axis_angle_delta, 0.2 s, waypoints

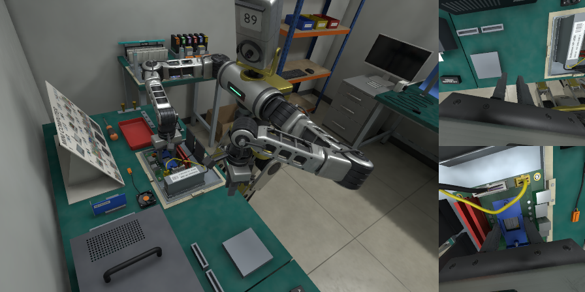R 388 -31 47, 0 0 -100, 100 1 0, 47. L 340 330 219, 0 0 -100, -34 -94 0, 21. Base. Camera 677 675 777, -47 -60 -64, -84 52 13

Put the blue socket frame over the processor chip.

right position: 0.0 0.0 -0.8; rotation: -0.64 0.76 0.04 0.5; gripper: 4.0
left position: 0.0 0.0 0.0; rotation: -0.05 0.18 -0.98 0.4
base: 0.0 0.0 0.0
